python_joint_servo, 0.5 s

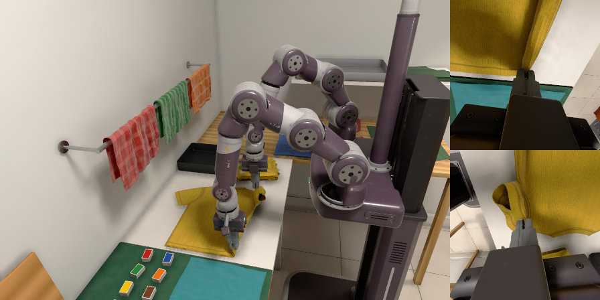R joints -30 27 24 109 3 23 -67, 350 -17 856, -4 0 -100, 100 8 -4, 2. L joints 12 49 0 122 -5 15 -97, 369 258 804, -11 0 -99, -99 0 11, 4. Torso joints 684. Base. Camera 156 988 1565, 26 -84 -48, -96 -27 -5
right.servo_j([-0.525, 0.473, 0.414, 1.898, 0.045, 0.393, -1.169])
right.gripper.move(0.002)
left.servo_j([0.205, 0.858, -0.005, 2.132, -0.081, 0.261, -1.695])
left.gripper.move(0.004)
torso.move(0.684)
base.move(0.000, 0.000, 0.000)

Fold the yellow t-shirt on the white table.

right.servo_j([-0.427, 0.669, 0.323, 1.639, 0.072, 0.591, -1.137])
right.gripper.move(0.004)
left.servo_j([0.183, 0.955, -0.059, 1.951, -0.075, 0.504, -1.687])
left.gripper.move(0.003)
